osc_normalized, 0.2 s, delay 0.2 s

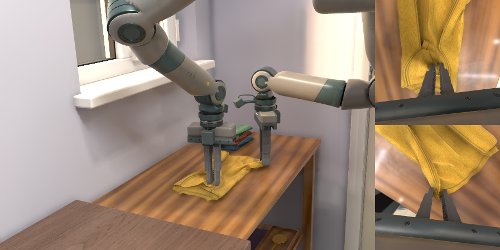R 330 -191 801, 0 -1 -100, 50 -87 1, 22. L 411 16 800, 0 0 -100, -98 -18 0, 10. Base. Camera -99 1024 1285, 48 -83 -27, -87 -49 -5

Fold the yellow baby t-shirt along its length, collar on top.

[-0.002, 0.001, -0.002, 0.000, 0.000, 0.000, 0.66, 0.000, 0.000, 0.000, 0.000, 0.000, 0.000, 0.84, 0.000, 0.000, 0.000]
